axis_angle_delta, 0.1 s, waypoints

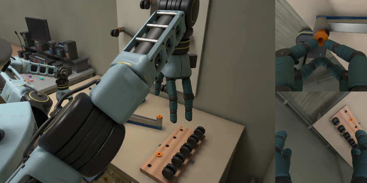R 474 34 458, 0 0 -100, 0 100 0, 112, tips 19 -66 131, 19 66 131, -19 66 131, -19 -66 131. L 96 588 122, 1 -20 -98, 100 7 -1, 8, tips 18 12 129, 19 -13 130, -19 -5 130, -19 5 130. Base. Camera 304 -368 715, 18 87 -46, 98 -20 -1

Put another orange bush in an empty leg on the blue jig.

right position: 0.1 0.1 0.0; rotation: 0.42 -0.80 0.43 0.1
left position: 0.1 -0.1 -2.1; rotation: -0.73 0.68 0.05 0.9; gripper: 0.0; thumb: 0.0 -1.9 -1.0; index: 0.0 3.0 -1.8; middle: 0.0 3.1 -2.2; ring: 0.0 -3.1 -2.2
base: 0.0 0.0 0.0
